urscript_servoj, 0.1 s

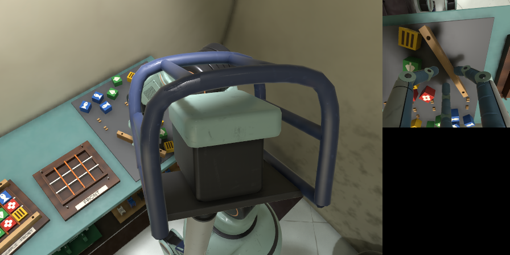R joints -7 18 127 -1 28 -49, 366 48 65, 0 1 -100, 54 84 1, 36, tips 0 -26 147, 22 13 146, -23 13 146. Torso joints 285. Base. Camera -106 386 1132, 32 -41 -85, -64 -76 12
servoj([-0.1223, 0.3184, 2.2103, -0.0226, 0.4820, -0.8572])
rq_move(191)
set_thumb([0.000, -0.026, 0.147])
set_index([0.022, 0.013, 0.146])
set_middle([-0.023, 0.013, 0.146])
set_torso([0.285])
set_base([0.000, 0.000, 0.0000])

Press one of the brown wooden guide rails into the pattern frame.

servoj([-0.1248, 0.3250, 2.2097, -0.0268, 0.4759, -0.8508])
set_base([0.000, 0.000, -0.0001])
